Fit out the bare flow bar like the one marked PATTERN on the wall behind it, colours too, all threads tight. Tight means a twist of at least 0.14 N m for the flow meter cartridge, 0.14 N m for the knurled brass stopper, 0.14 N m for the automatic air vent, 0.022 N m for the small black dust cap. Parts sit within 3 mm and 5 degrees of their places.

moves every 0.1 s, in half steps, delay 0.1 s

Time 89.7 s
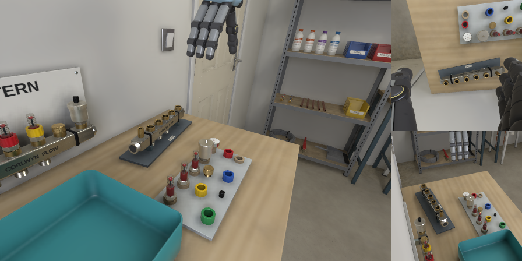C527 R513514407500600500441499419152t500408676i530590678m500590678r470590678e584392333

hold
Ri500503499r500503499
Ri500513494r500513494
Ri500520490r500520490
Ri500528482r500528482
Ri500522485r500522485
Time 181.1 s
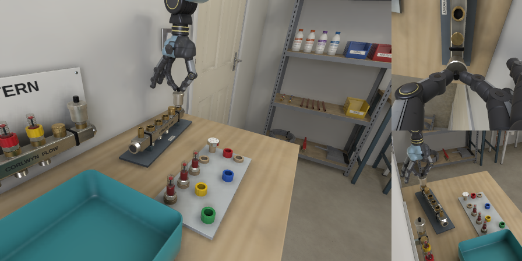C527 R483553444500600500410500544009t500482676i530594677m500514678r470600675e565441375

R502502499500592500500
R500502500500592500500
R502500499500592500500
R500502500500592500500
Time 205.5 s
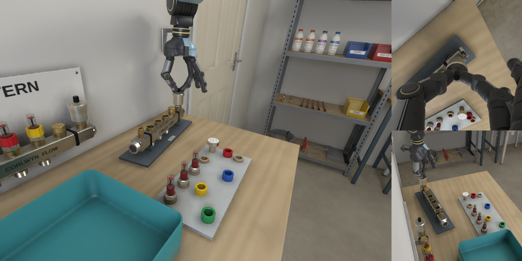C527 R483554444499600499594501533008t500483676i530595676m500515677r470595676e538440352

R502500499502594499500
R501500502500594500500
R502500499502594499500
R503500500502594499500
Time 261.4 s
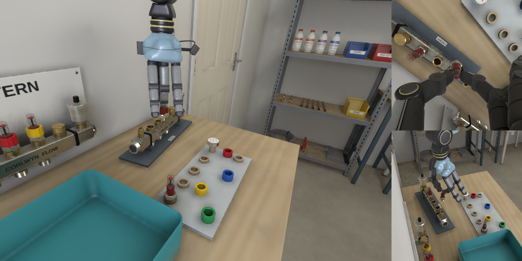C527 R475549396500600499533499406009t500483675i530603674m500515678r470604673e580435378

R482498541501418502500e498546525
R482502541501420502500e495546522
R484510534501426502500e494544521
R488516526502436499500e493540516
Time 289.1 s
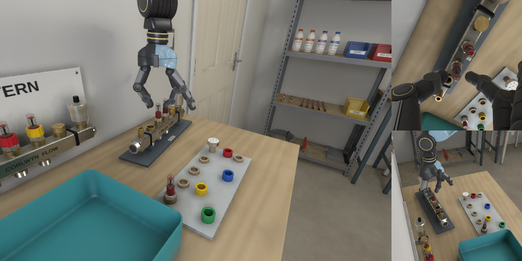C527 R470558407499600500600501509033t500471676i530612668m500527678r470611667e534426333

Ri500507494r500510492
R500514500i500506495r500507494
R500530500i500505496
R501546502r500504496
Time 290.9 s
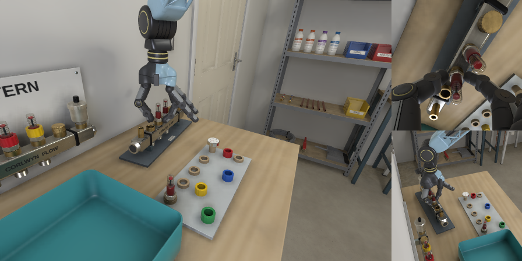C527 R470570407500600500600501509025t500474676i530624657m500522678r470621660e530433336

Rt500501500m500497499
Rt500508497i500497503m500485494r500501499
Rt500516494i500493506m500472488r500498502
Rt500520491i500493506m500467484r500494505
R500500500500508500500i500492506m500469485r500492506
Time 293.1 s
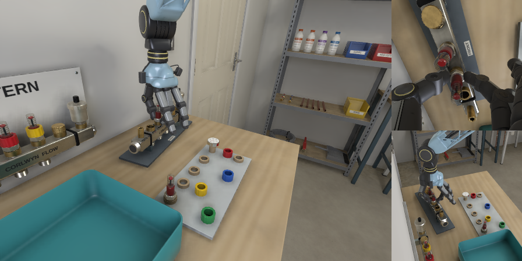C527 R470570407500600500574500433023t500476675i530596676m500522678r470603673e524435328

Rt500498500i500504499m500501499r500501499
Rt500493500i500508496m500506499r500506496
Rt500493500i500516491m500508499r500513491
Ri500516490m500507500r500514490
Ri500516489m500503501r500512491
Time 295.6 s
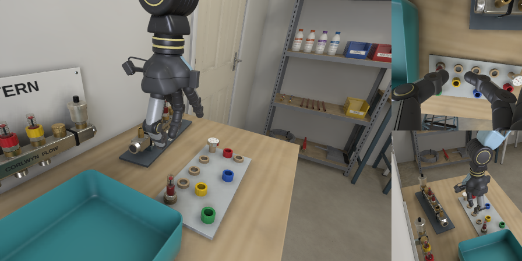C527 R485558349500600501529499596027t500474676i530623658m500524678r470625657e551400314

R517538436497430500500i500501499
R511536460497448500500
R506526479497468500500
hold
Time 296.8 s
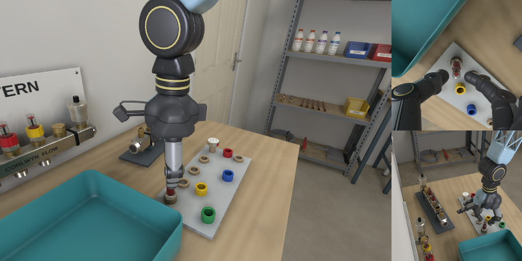C527 R488572337500600500480500598027t500474676i530625657m500524678r470625657e547404317

R502506499
hold
Rt500501500m500499500
Rt500504500m500496500
Rt500505500m500495500
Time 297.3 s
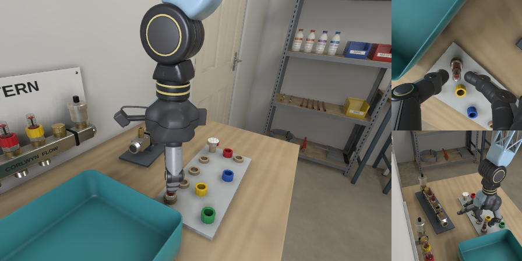C527 R488573337500600500480500598026t500474676i530625657m500523678r470625657e546406318

Rt500505500m500495500
Rt500505500m500495500
Rt500505500m500495500
Rt500505500m500495500
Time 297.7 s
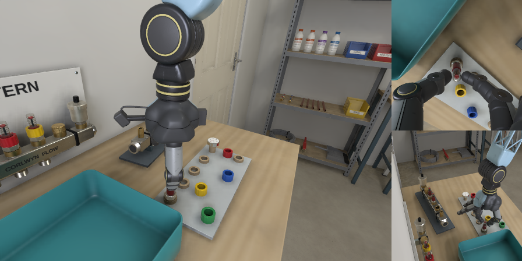C527 R488573337500600500480500598015t500480676i530625657m500518678r470625657e546406318

Rt500502500m500498500
Rt500503498i500498501m500494497r500499501
Rt500507497i500495504m500487495r500494505
Rt500511495i500493506m500482492r500493506
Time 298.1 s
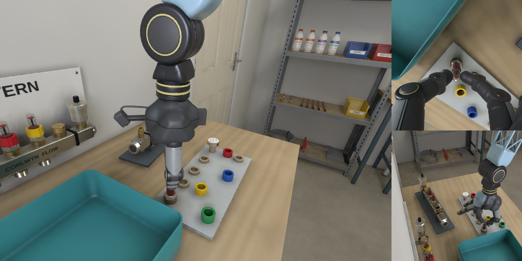C527 R488573337500600500480500598011t500481676i530623658m500516678r470624657e546406318

Ri500492506r500492506
Rt500512496i500492506r500492506
Rt500511496i500492506r500492506
R500500500i500492505r500492505
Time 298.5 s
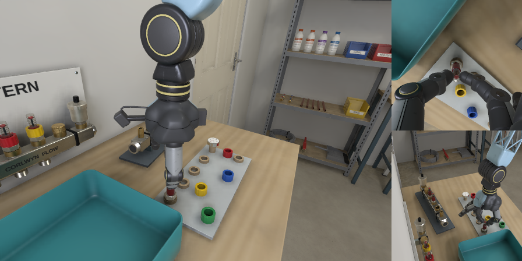C527 R488573337500600500480500598009t500482675i530614665m500515678r470615664e546406318

Ri500492505m500483493r500492505
Ri500492505r500492505
R500494500i500492505r500492505
R500482500i500492505r500492505
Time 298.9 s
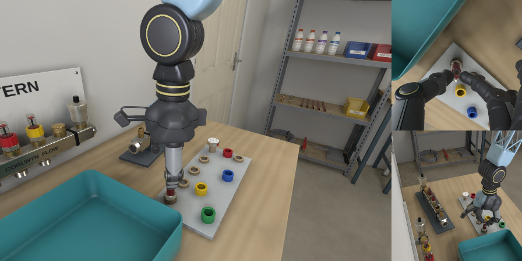C527 R488573337500600500480500598009t500482675i530605671m500515678r470605671e546406318

R500468503500492500500i500492504r500491504
R497464513500468500500
R491466523500442500500
R485470536500420500500i500497501r500498501
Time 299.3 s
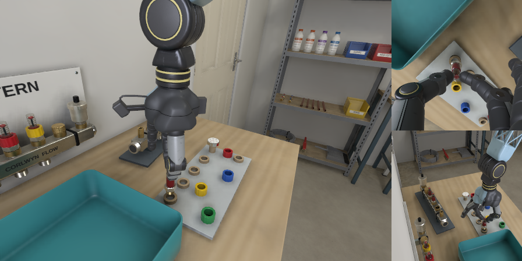C527 R488567338500600500465500594009t500482675i530596676m500515678r470596675e550403318

R482470544500408500500
R483472548499406498500
R483474548500408500500
R481478549500408500500e531516563
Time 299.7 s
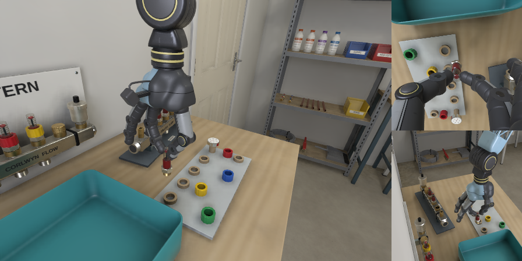C527 R484561347500600500416500554009t500482675i530594676m500515678r470594676e556403329

R481478547500408500500e529520564
R480480551500408500500e528524562
R480480551500408500500e526526559
R481482549500408500500e524530558
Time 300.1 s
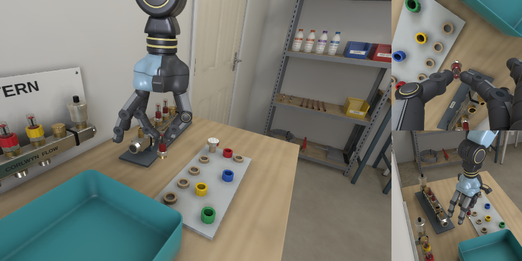C527 R480557358500600500401500490009t500482675i530594676m500515678r470594676e562407342

R481482549500410500500e523530556
R483484548500412500500e522534555
R480484548500412500500e520534553
R480486548501412502500e518538550
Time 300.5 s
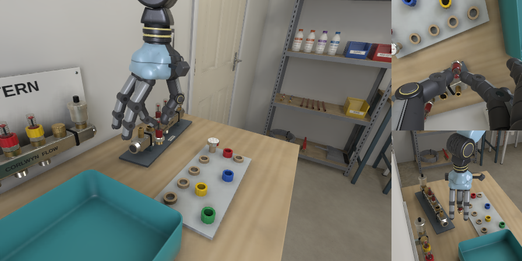C527 R476553368500600500427500431009t500482675i530594676m500515678r470594676e568414354

R480486548501412502500e517540548
R483488548500414500500e515542547
R483488548500416500500e513542544
R481490547500418500500e512544542
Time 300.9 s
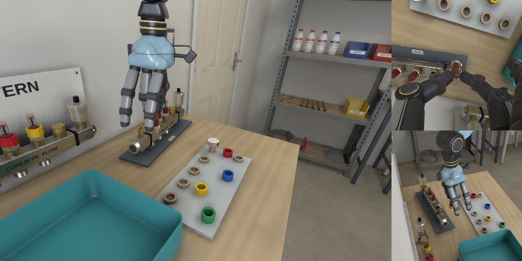C527 R472550378500600499482499402009t500482675i530594676m500515678r470594676e571422364

R481492547501418502500e509544539
R481494547501418502500e506544536
R483496545503420500500e502546534
R482500544502420499500
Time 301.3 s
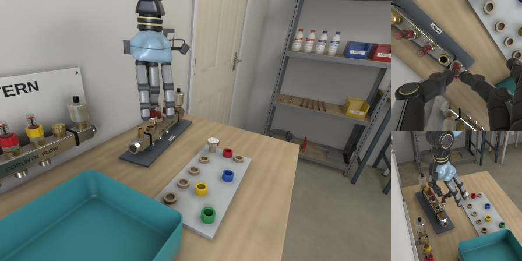C527 R468548388500600500541500409009t500482675i530594676m500515678r470594676e574432373

R485510538500426500500
R489518530500436500500
R494514515501460502500
R497504503501484502500
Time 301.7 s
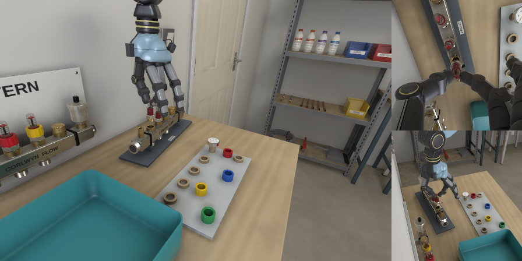C527 R466551395500600499579499439009t500482675i530594676m500515678r470594676e573442379

hold
hold
R500500500
hold
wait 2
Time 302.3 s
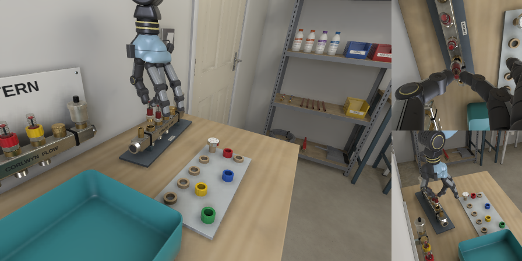C527 R466551395500600500581500441009t500482675i530594676m500515678r470594676e573442379

hold
R502510499
R503518497
R503522497
R502520499
R500516500
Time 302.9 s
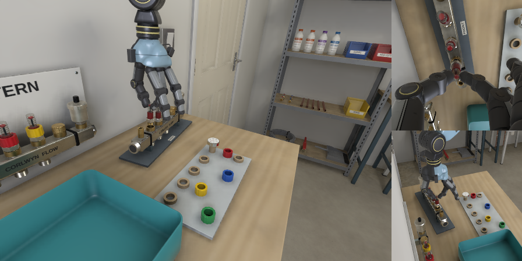C527 R466554395500600500581500441009t500482675i530594676m500515678r470594676e573443380

R500512500
R501506502
R503504500500506500500
R503504500500536500500e485474479
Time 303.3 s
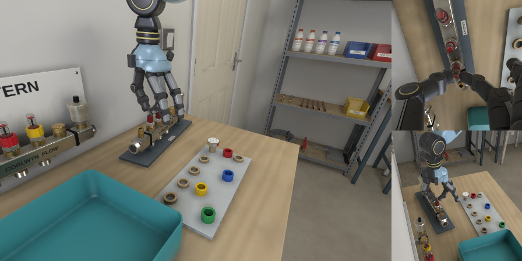C527 R466557395500600500581500441009t500482676i530594676m500514678r470594676e573445380

R502504499500570500500
R500504500500588500500
R501504502500592500500
R501504502500594500500
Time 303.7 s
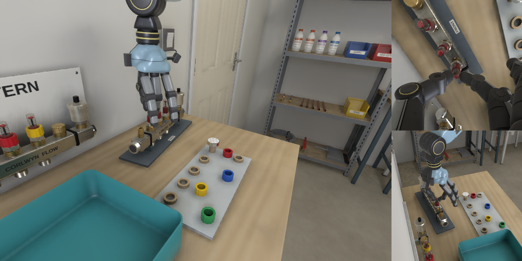C527 R465557395499600500551500414009t500482676i530594676m500514678r470594676e569439375

R503502500500596500500
R503504500500596500500
R503504500500596500500
R503502500500596500500e480482475
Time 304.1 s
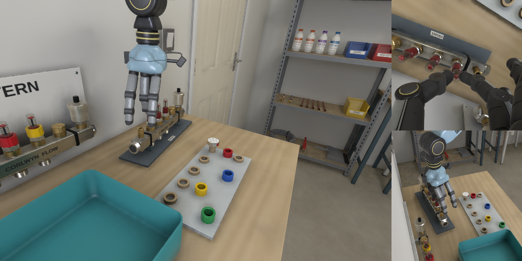C527 R465557395499600500486500401009t500482675i530594676m500514678r470594676e565433369

R503502500500598500500
R503504500500598500500
R503502500500596500500
R503502500500598500500
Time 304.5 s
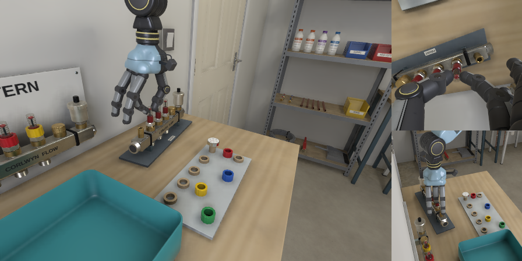C527 R465557395500600500426500433009t500482675i530594676m500515678r470594676e560429363

R503502500500600500500
R503502500500600500500
R502502499500600500500
R502502499500602500500e479490471
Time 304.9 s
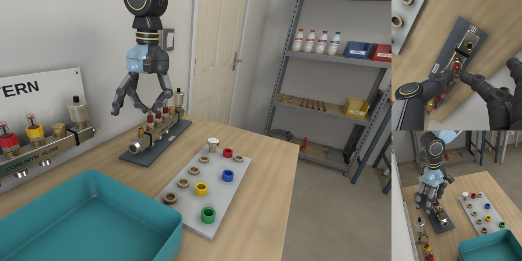C527 R465557395500600500400500497009t500483675i530594676m500515678r470594676e555425356

R503502500500602500500
R503502500500600500500
R503502500500600500500
R500502500500600500500
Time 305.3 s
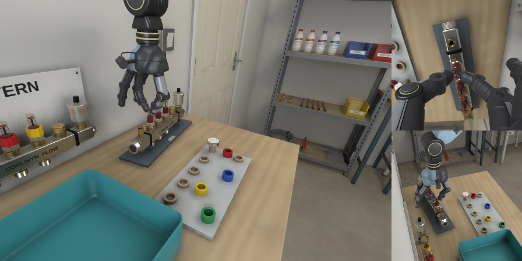C527 R465557395500600500423500564009t500483675i530594676m500515678r470594676e550423349

R500502500500574500500
R500500500500536500500
hold
hold
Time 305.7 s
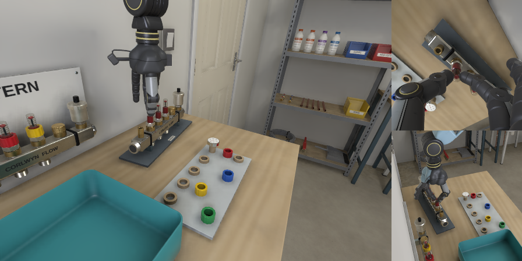C527 R465557395500600500466500594009t500482675i530594676m500515678r470594676e546422344

Rt500508497m500488495
Rt500502499m500496499
Rt500499500m500501500
hold
R500502500t500499500m500501500
Rt500499500
Rt500497500m500503500
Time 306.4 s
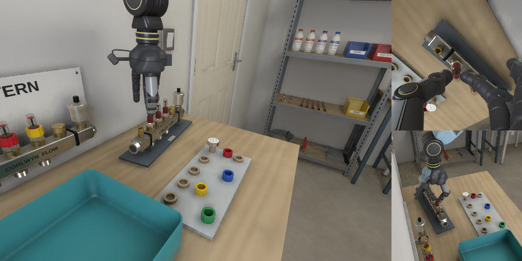C527 R465557395500600500466500594013t500481676i530594676m500517678r470594676e546422344

Rt500494500i500511494m500506500r500511494
Rt500494500i500517491r500520489
Rt500497500i500517491r500520489
R502500499500490500500i500516490m500501500r500515490
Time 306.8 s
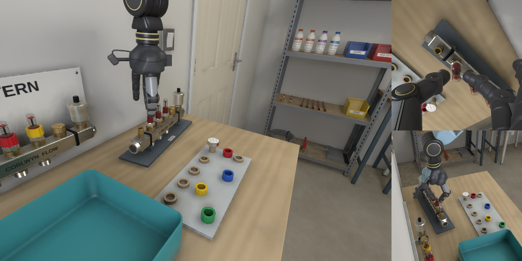C527 R465557395500600500466500594023t500475676i530606670m500522678r470608669e546422344

R503498500500456500500i500514490r500512491
R501496502500422500500i500511491r500509492
R501496502500404500500i500507494
R500498500500402500500r500503497
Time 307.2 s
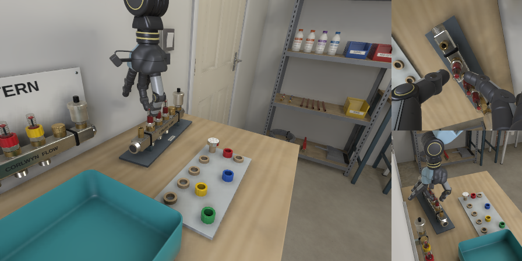C527 R465557395500600500433500574024t500475676i530622660m500523678r470622659e548422347

R502496499500402500500i500502498
R500496500499402498500e529512538
R500496500499402498500i500501499r500501500
R498498501500402500500
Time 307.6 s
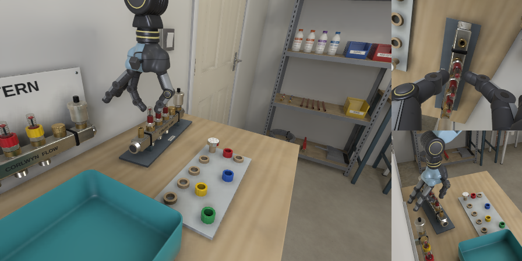C527 R465556395500600500401500512024t500475676i530624657m500523678r470624657e554424354

R499498498500402500500
R500498500500402500500
R501498502500402500500
R500500500500404500500e526522535
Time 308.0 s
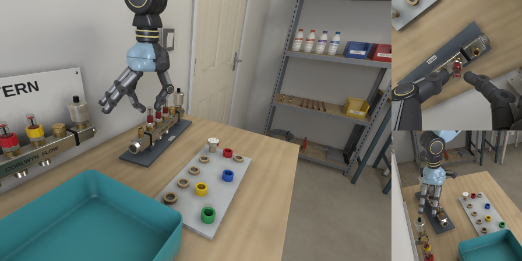C527 R465556395500600500417500444024t500475676i530625657m500523678r470625657e559427360

R499500498499406498500
R500500500499406498500
R500502500500406500500
R502504499500406500500
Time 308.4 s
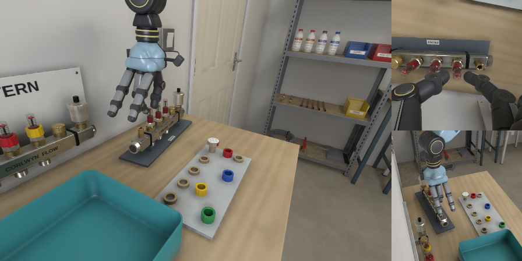C527 R465556395500600500473500404024t500475676i530625657m500523678r470625657e564432367

R500504500500406500500
R500504500500406500500e521530532
R500502500500408500500
R500504500500408500500e524538535
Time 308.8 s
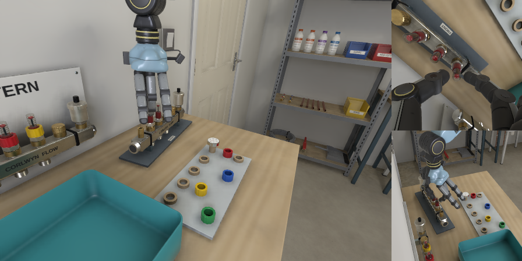C527 R466556395500600500540500408024t500475676i530625657m500523678r470625657e568437373

R500502500500414500500e526548541
R500504500500444500500
R500500500500478500500
hold
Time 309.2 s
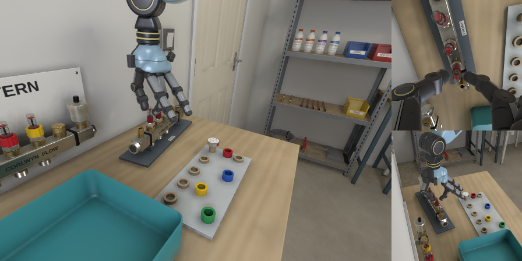C527 R466557395500600500579500439024t500475676i530625657m500523678r470625657e572445380

Rt500501500m500498500
Rt500505500m500495500
Rm500495500
Rt500505500m500495500
